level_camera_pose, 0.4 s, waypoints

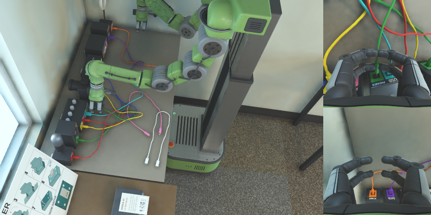R -23 1263 1423, 0 100 0, -11 0 -99, 18, tips 18 -17 131, 18 17 131, -18 17 131, -18 -17 131. L -221 1315 862, -2 97 -26, -11 -26 -96, 0, tips 18 5 129, 18 -4 129, -18 -10 128, -18 10 128. Base. Camera 1337, 6 82 56, 100 -8 0
R494816606500600500489500401018t500500500i500500500m500500500r500500500 L445829465498597474489474404000t500500500i500500500m500500500r500500500 B500500500

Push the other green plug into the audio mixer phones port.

R494816606500600500489500401017 L442829466497597474489474404000t500481485i500528474m500529476r500471476
